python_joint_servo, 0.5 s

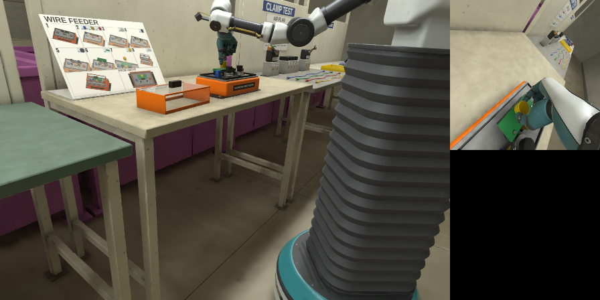R joints 49 11 51 -31 -106 95, 545 -437 979, 0 -1 -100, -34 -94 1, 14, tips 16 27 125, 15 67 125, 6 45 62, -10 43 56, -22 42 51. Torso joints 417. Base. Camera 588 855 1089, -5 -92 -38, -100 4 6
arm.servo_j([0.847, 0.185, 0.896, -0.540, -1.842, 1.652])
arm.gripper.move(0.014)
arm.move_thumb(0.016, 0.027, 0.125)
arm.move_index(0.015, 0.067, 0.125)
arm.move_middle(0.006, 0.045, 0.062)
arm.move_ring(-0.010, 0.043, 0.056)
arm.move_little(-0.022, 0.042, 0.051)
torso.move(0.417)
base.move(0.000, 0.000, 0.000)

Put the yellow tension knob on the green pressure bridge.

arm.servo_j([0.670, 0.222, 1.217, -0.460, -1.714, 1.238])
arm.gripper.move(0.021)
arm.move_thumb(0.016, 0.022, 0.125)
arm.move_index(0.015, 0.072, 0.125)
